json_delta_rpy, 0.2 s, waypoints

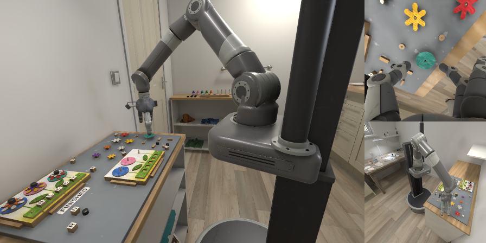R 608 -35 73, 0 0 -100, 76 -65 -1, 71, tips 0 -48 176, 30 122 159, 0 46 178, -30 125 157. Base. Camera -38 593 401, 52 -79 -32, -84 -54 -5

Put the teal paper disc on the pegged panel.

{"arm": {"position": {"x": 1.4, "y": -1.9, "z": -9.1}, "rotation": {"roll": -0.3, "pitch": -0.3, "yaw": 0.0}, "grip": 0.46, "thumb": {"thumb_x": 0.0, "thumb_y": 0.4, "thumb_z": 0.0}, "index": {"index_x": 0.0, "index_y": 3.2, "index_z": -3.1}, "middle": {"middle_x": 0.0, "middle_y": -0.4, "middle_z": 0.0}, "ring": {"ring_x": 0.0, "ring_y": -0.1, "ring_z": 0.1}}, "base": {"forward": 0.1, "left": 0.0, "turn_left": 0.0}}
